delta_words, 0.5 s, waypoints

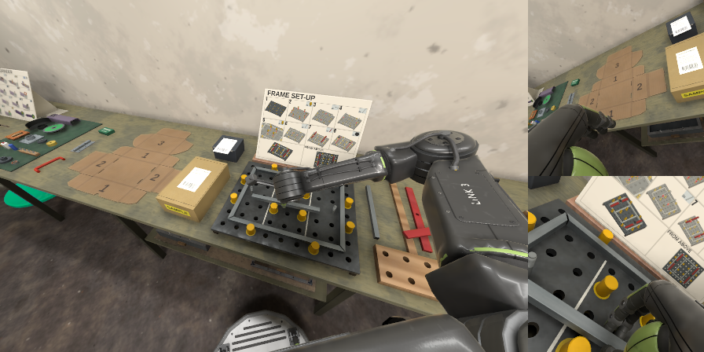R 75 501 376, 0 100 0, 29 0 96, 10, tips 15 33 124, 23 57 125, 6 58 125, -10 40 62, -21 39 56. L -473 212 120, 0 100 0, 18 0 -98, 96, tips 15 12 123, 21 -106 124, 4 -106 125, -13 -107 122, -28 -104 102. Base. Head -10 45. Camera 1390, 0 71 71, 100 0 0

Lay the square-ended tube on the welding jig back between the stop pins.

R left 5 up 43 away 6 ccw 10 close 10t502516495i499493498m500493497r500501496l500501497 L right 0 tipaway 0 B500500500 E500500
